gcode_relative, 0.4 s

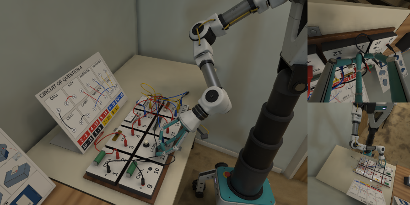R 492 197 67, 68 28 -68, 42 62 67, 19, tips 0 -2 198, 22 13 200, 18 -10 178. Base. Camera 444 753 711, 9 -79 -60, -99 -12 0

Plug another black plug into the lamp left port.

G91 G1 X0.5 Y2.9 Z11.5 A-3.5 B-1.5 C-0.4 S18.6
